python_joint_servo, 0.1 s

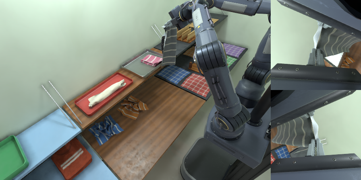R joints -73 23 -58 74 -10 44 -66, 579 -77 658, 82 11 -56, 58 -14 81, 4. L joints -17 27 39 69 -68 66 -30, 578 8 659, 82 -9 -56, -57 -15 -81, 2. Torso joints 590. Base. Camera 45 778 1013, 56 -47 -69, -71 -70 -10
right.servo_j([-1.279, 0.405, -1.018, 1.296, -0.169, 0.765, -1.144])
right.gripper.move(0.004)
left.servo_j([-0.301, 0.466, 0.680, 1.198, -1.195, 1.151, -0.517])
left.gripper.move(0.002)
torso.move(0.590)
base.move(0.000, 0.000, 0.000)

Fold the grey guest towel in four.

right.servo_j([-1.276, 0.406, -1.017, 1.298, -0.168, 0.760, -1.144])
right.gripper.move(0.002)
left.servo_j([-0.300, 0.466, 0.680, 1.199, -1.197, 1.149, -0.515])
left.gripper.move(0.001)
